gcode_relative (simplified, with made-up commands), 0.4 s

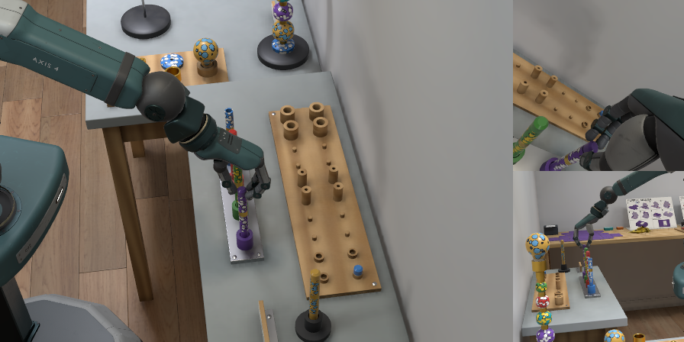R 532 77 149, 0 0 -100, 99 13 0, 14, tips 15 32 124, 24 60 125, 6 61 125. Base. Camera 835 -831 1210, -20 65 -73, 96 27 -2

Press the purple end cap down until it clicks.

G91 G1 X0.1 Y0.3 Z8.4 A0.0 B0.0 C0.0 S14.3
M100 (middle) 1.0 -0.2 0.0
